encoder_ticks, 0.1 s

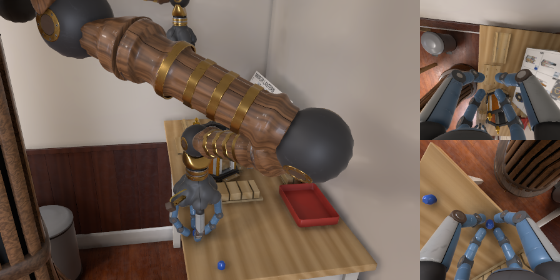R joints 66 76 -138 136 43 -71 21, 344 -245 19, 0 0 -100, 45 89 0, 32, tips 0 -26 179, 26 0 179, 0 26 179, -26 0 179. L joints 59 94 -95 103 92 -84 -113, 677 346 301, 0 -1 -100, 92 40 0, 39, tips 0 29 179, 29 0 179, 0 -29 179, -29 0 178. Torso joints 405. Camera -122 -893 694, 55 71 -44, 80 -60 3
2803,2914,475,3601,2536,1239,2291,32,0,-26,179,26,0,179,0,26,179,-26,0,179,2718,3113,964,3219,3098,1097,767,39,0,29,179,29,0,179,0,-29,179,-29,0,178,405

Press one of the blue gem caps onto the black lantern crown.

2803,2914,475,3601,2536,1239,2292,23,0,-23,179,23,0,179,0,20,179,-22,0,179,2718,3113,964,3220,3098,1097,767,39,0,30,178,30,-1,178,-1,-29,178,-30,0,178,405
